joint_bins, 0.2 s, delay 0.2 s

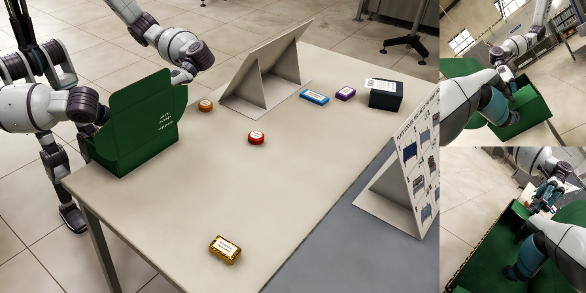R joints 41 28 -48 90 69 -67 -58, 620 -31 823, 12 1 -99, -2 100 0, 40, tips 21 18 153, 21 101 154, 8 54 91. L joints 28 26 -17 86 91 -80 -74, 609 115 884, 2 -46 -89, -3 89 -46, 13, tips 21 -35 153, 23 -84 155, 9 -54 93. Torso joints 568. Base. Camera 1503 -543 1618, -52 57 -63, 74 67 0

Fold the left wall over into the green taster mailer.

128 128 128 128 128 128 128 93 128 128 128 128 128 128 128 128 128 135 130 114 133 104 127 144 27 128 128 128 128 130 128 128 128 128 128 128 128 128
